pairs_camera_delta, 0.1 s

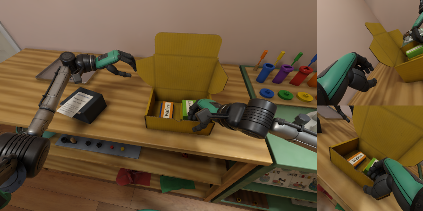R 119 58 494, -26 60 76, -11 -80 59, 29, tips 15 25 125, 21 69 125, 4 68 125, -13 69 121, -27 71 110. L -113 -142 600, 69 34 64, -67 62 40, 22, tips 15 -28 124, 21 -66 126, 5 -65 125, -12 -66 122, -27 -68 109. Base. Head 9 43. Camera 1337, -1 -67 -74

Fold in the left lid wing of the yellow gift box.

R: position x=+0 y=+3 z=+2 rotation rx=-1.0 ry=+1.1 rz=+0.4 grip=-1 thumb thumb_x=+0 thumb_y=+0 thumb_z=+0 index index_x=+0 index_y=+0 index_z=+0 ring ring_x=+0 ring_y=+0 ring_z=+0 little little_x=+0 little_y=+0 little_z=+0 | L: position x=+0 y=+0 z=+0 grip=+1 thumb thumb_x=+0 thumb_y=+1 thumb_z=+0 index index_x=+1 index_y=+0 index_z=+0 middle middle_x=+0 middle_y=+1 middle_z=+0 ring ring_x=+0 ring_y=+0 ring_z=+0 little little_x=+0 little_y=+0 little_z=+0 | base forward=+0 left=+0 turn_left=+0.0
